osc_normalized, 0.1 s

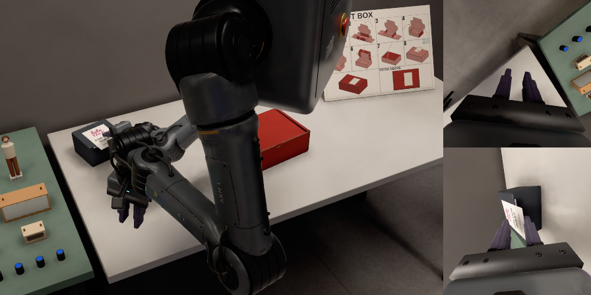R 573 -219 87, 79 -39 -48, -43 21 -88, 30. L 292 134 177, 14 -1 -99, 99 1 14, 26. Base. Camera -255 914 1045, 31 -75 -59, -93 -38 -1

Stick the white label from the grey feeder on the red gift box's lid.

[-0.003, 0.000, 0.005, 0.000, 0.000, 0.000, 0.51, 0.000, 0.000, 0.000, 0.000, 0.000, 0.000, 0.44, 0.000, 0.000, 0.000]
